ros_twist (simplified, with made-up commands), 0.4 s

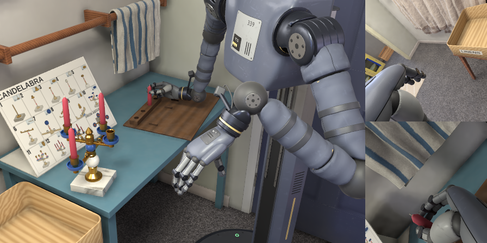R 182 -636 101, 100 0 -4, 0 -100 0, 13, tips 15 30 124, 24 58 126, 6 59 125, -9 40 62, -20 39 56. L 386 278 313, 0 0 -100, -100 0 0, 96, tips 15 12 123, 21 -105 124, 4 -107 125, -13 -107 122, -28 -104 102. Base. Camera 735 935 882, -36 -79 -49, -91 40 3

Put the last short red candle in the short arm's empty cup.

right_twist: {linear: {x: -0.001, y: -0.002, z: 0.055}, angular: {x: 0.00, y: 0.00, z: 0.02}}
right_gripper: {position: 0.000}
right_thumb: {thumb_x: 0.000, thumb_y: 0.000, thumb_z: 0.000}
right_index: {index_x: 0.000, index_y: 0.000, index_z: 0.000}
right_middle: {middle_x: 0.000, middle_y: 0.000, middle_z: 0.000}
right_ring: {ring_x: 0.000, ring_y: 0.000, ring_z: -0.004}
right_little: {little_x: -0.001, little_y: 0.000, little_z: -0.004}
left_twist: {linear: {x: 0.000, y: 0.000, z: 0.000}, angular: {x: 0.00, y: 0.00, z: 0.00}}
left_gripper: {position: 0.096}
left_thumb: {thumb_x: 0.000, thumb_y: 0.000, thumb_z: 0.000}
left_index: {index_x: 0.000, index_y: 0.000, index_z: 0.000}
left_middle: {middle_x: 0.000, middle_y: 0.000, middle_z: 0.000}
left_ring: {ring_x: 0.000, ring_y: 0.000, ring_z: 0.000}
left_little: {little_x: 0.000, little_y: 0.000, little_z: 0.000}
cmd_vel: {linear: {x: 0.000, y: 0.000}, angular: {z: 0.000}}
